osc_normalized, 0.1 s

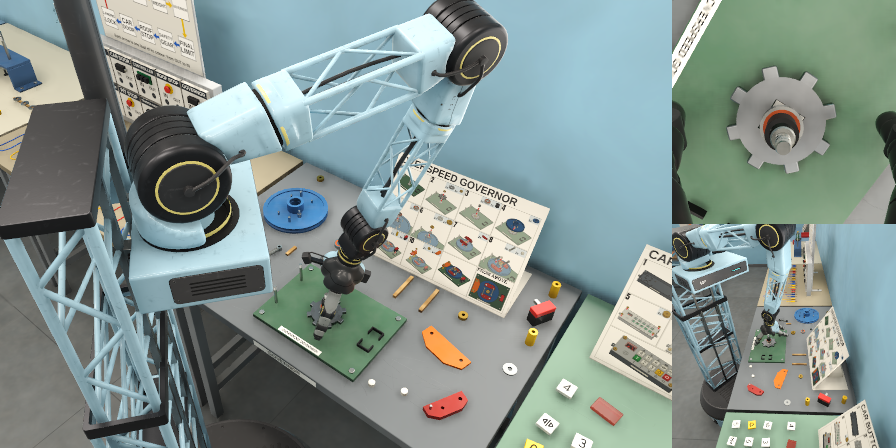R 322 197 53, -30 12 -95, 35 94 1, 151, tips 0 -90 177, 30 122 159, 0 85 180, -30 122 159. Base. Camera 132 -741 1151, 17 73 -66, 97 -22 0

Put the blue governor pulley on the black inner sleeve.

[0.000, 0.000, 0.000, 0.000, 0.000, 0.000, -1.00, 0.000, 0.000, 0.000, 0.000, 0.000, 0.000, 0.000, 0.000, 0.000, 0.000, 0.000, 0.000, 0.000, 0.000, 0.000]
